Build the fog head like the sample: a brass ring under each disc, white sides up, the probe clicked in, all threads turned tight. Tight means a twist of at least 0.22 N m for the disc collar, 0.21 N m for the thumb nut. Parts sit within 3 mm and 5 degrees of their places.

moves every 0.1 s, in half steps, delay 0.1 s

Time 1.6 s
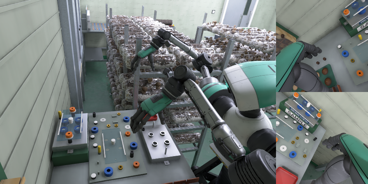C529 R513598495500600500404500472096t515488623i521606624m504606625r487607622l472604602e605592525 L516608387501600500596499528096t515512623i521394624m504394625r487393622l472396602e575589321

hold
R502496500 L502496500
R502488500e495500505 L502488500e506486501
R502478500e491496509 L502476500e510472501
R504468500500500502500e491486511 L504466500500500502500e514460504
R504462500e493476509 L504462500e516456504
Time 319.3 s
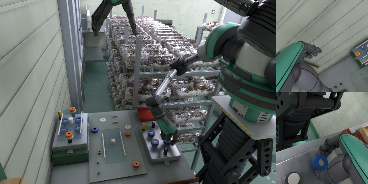C529 R548667430501600501574500433029t510524624i525567625m507569625r490543556l478542551e568595511 L485529396501600500597499522096t515512623i521394624m504394625r487393622l472396602e567511345

R500498496500510500500t513527491
R500498496500512500500t514527491
R500498496498512500500t514530490i497488497m499486495
R500500500500498500500
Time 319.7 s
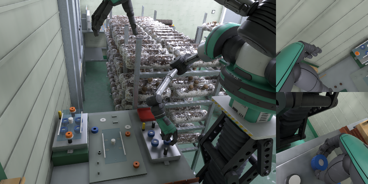C529 R548667430501600501570500428029t511524624i525567625m507569625r490543556l478542551e569594512 L485529396501600500597499522096t515512623i521394624m504394625r487393622l472396602e567511345

hold
Rt514530489i497487496
hold
hold
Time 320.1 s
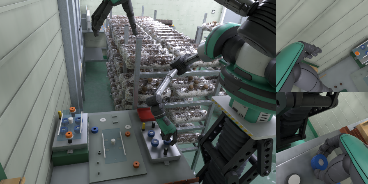C529 R548667430501600501572500431029t512524624i524567625m506569625r490543556l478542551e568595512 L485529396501600500597499522096t515512623i521394624m504394625r487393622l472396602e567511345

Rt511523493i498490497m499489496
Rt504508499i499497499m500496499
Rt500499500i500501500m500501500
Rt500499500i500501500
Rt501499500i500502500m500502500
R500498500t501498500i500503500m500502500
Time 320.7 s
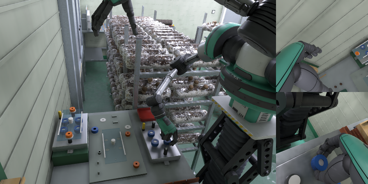C529 R548667430501600501572500430034t511522624i525569625m506571625r490543556l478542551e568595512 L485529396501600500597499522096t515512623i521394624m504394625r487393622l472396602e567511345

Rt502494500i500506500m500506500r500499501l500499501
Rt502494500i499506500r500499502
Rt502497500m500503500r500498506l500499504
Rr500499504l501497505
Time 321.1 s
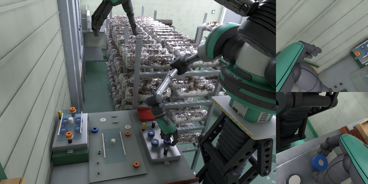C529 R548667430501600501571500430045t514516624i524576625m506577625r490541560l478541553e568594512 L485529396501600500597499522096t515512623i521394624m504394625r487393622l472396602e567511345

Rt501501500r500499503l501498506
Rr500498503
R500498500500502500500r500498503l500501503
R500492500500514500500t501500500r500499503l500500502
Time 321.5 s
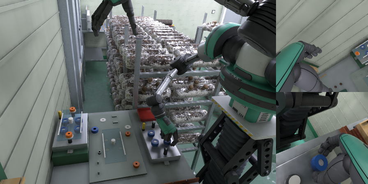C529 R548667430501600501571500430044t514517624i524576625m506577625r490539563l479539558e568594512 L485529396501600500597499522096t515512623i521394624m504394625r487393622l472396602e567511345

R500486500500528500500
R496478501500536500500r500501501
R490472503500540500500r500501501
R477470505500540500500r500501501
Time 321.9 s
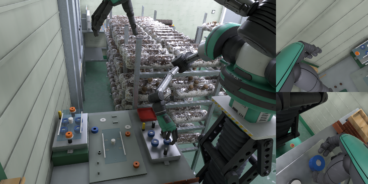C529 R547662430501600501549501413044t515517624i524576625m506577625r490540565l478539559e571591517 L485529396501600500597499522096t515512623i521394624m504394625r487393622l472396602e567511345

R469472508500540500500
R461476509500542500500
R457480509500542500500r500500501
R457484509500540500500
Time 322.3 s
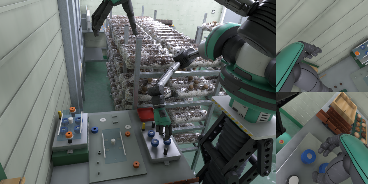C529 R539657432501600501525501403044t515517624i524576625m506577625r490540566l478539559e573587521 L485529396501600500597499522096t515512623i521394624m504394625r487393622l472396602e567511345

R456486511500540500500
R454488510500540500500
R454488510498540500500
R454490510500540500500
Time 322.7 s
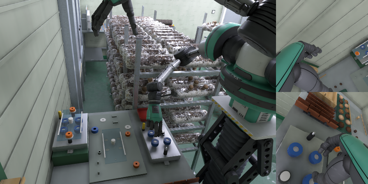C529 R530655434501600500496500400044t515517624i524576625m506577625r490540566l478539559e574584524 L485529396501600500597499522096t515512623i521394624m504394625r487393622l472396602e567511345

R454492510500542500500
R454492510500542500500
R454492510500540500500
R454494510500540500500
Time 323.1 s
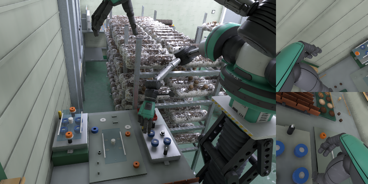C529 R520653436502600500467500406044t515517624i524576625m506577625r490540566l478539559e574584524 L485529396501600500597499522096t515512623i521394624m504394625r487393622l472396602e567511345

R454494510500540500500
R454494510500542500500
R454496510500542500500
R452496510500540500500
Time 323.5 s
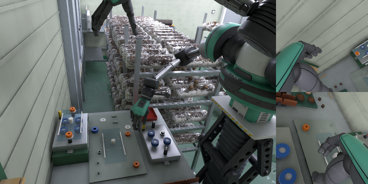C529 R509652439502600499438500422044t515517624i524576625m506577625r490540566l478539559e575586523 L485529396501600500597499522096t515512623i521394624m504394625r487393622l472396602e567511345

R452496510502540500500
R452496510502540502500
R455496508500542502500
R454496510500542500500
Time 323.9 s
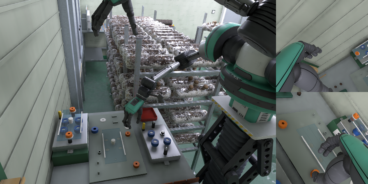C529 R501652441501600499420500440044t515517624i524576625m506577625r490540566l478539559e574591519 L485529396501600500597499522096t515512623i521394624m504394625r487393622l472396602e567511345

R454496510500540500500
R452498510500540500500
R452498510500540500500
R452498510502542500500
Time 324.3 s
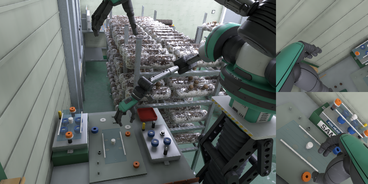C529 R491651443501600498406501466044t515517624i524576625m506577625r490540566l478539559e573596513 L485529396501600500597499522096t515512623i521394624m504394625r487393622l472396602e567511345

R454498510502542500500
R454498510502540500500
R452498510500540500500
R452498510500540502500
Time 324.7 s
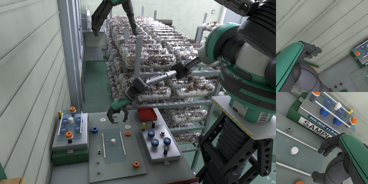C529 R481651445501600499400501495044t515517624i524576625m506577625r490540566l478539559e569601505 L485529396501600500597499522096t515512623i521394624m504394625r487393622l472396602e567511345

R452500510500540502500
R455502508502540500500
R453500508502542500500
R452500510500542500500
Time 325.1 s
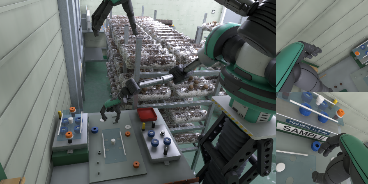C529 R471651447500600499403501525044t515517624i524576625m506577625r490540566l478539559e563604494 L485529396501600500597499522096t515512623i521394624m504394625r487393622l472396602e567511345

R452500510500540500500e464494451
R454502510500540500500
R452502510502540500500
R454504510502542500500
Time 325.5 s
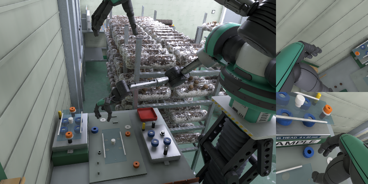C529 R461652450500600498415501552044t515517624i524576625m506577625r490540566l478539559e556602483 L485529396501600500597499522096t515512623i521394624m504394625r487393622l472396602e567511345

R454502510500542502500
R459504509500540502500
R465504508500540500500
R475506505500538500500
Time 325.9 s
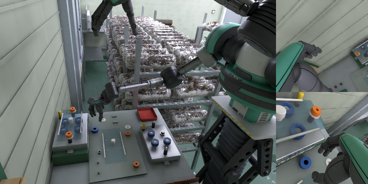C529 R453653452500600498434501575044t515517624i524576625m506577625r490540566l478539559e547596470 L485529396501600500597499522096t515512623i521394624m504394625r487393622l472396602e567511345

R483504504500534500500
R492504501502522500500
R498500500
hold
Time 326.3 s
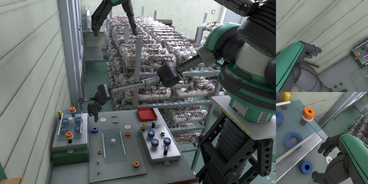C529 R451654452499600499447500585044t515517624i524576625m506577625r490540566l478539559e543591463 L485529396501600500597499522096t515512623i521394624m504394625r487393622l472396602e567511345

hold
hold
R500510500e502514498 L500510500e500510500
R500526500e505534491 L500526500e500526500
R502546500e508554487 L500546498e498542498
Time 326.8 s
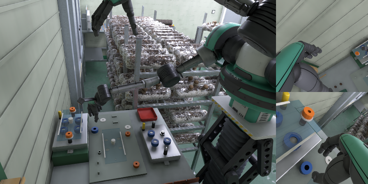C529 R451656452499600499447500585044t515517624i524576625m506577625r490540566l478539559e544594462 L485532396501600500597499522096t515512623i521394624m504394625r487393622l472396602e567513345

R500552500e506558487 L498552498e499548496
R498552500e506556487 L498550500e497548496
R498542500e505554489 L500542500e498544498
R500528500e507558493 L504528500e500538502
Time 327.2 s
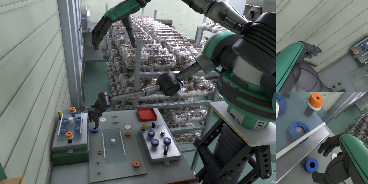C529 R451666452500600499447500584044t515517624i524576625m506577625r490540566l478539559e545606459 L485542396501600500597499522096t515512623i521394624m504394625r487393622l472396602e566523344

Re507538495
hold
hold
hold
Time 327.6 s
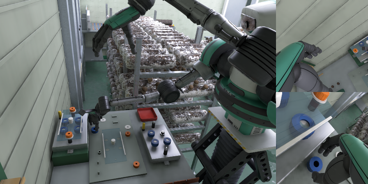C529 R451668452499600499447500584044t515517624i524576625m506577625r490540566l478539559e546610458 L485544396501600500597499522096t515512623i521394624m504394625r487393622l472396602e566526344

hold
R498514500500516500500
R498526500500530498500
R500528498500526498500
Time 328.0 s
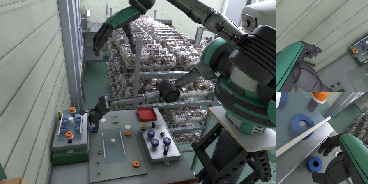C529 R451670452499600499453500588044t515517624i524576625m506577625r490540566l478539559e542605455 L486544396501600500597499522096t515512623i521394624m504394625r487393622l472396602e566526344

R502522498502514500500
R502514500
hold
hold
